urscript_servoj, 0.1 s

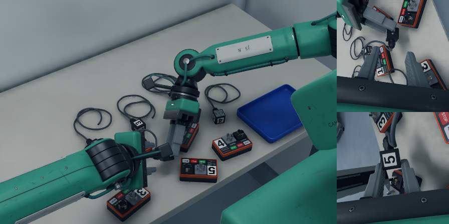R joints 84 35 -106 86 -40 68 -35, 540 -78 66, -48 59 -64, 72 -16 -68, 26. L joints 90 44 -106 126 -127 32 -29, 502 15 136, 32 -68 -66, -63 36 -68, 41. Torso joints 556. Camera -92 432 959, 57 -45 -69, -59 -81 3
servoj([1.4740, 0.6128, -1.8520, 1.5003, -0.6967, 1.1798, -0.6042]) # right
rq_move(194) # right
servoj([1.5752, 0.7633, -1.8558, 2.2063, -2.2142, 0.5665, -0.5097]) # left
rq_move(159) # left
set_torso([0.556])

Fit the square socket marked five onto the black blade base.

servoj([1.4801, 0.6502, -1.8652, 1.5533, -0.6843, 1.0998, -0.4808]) # right
rq_move(252) # right
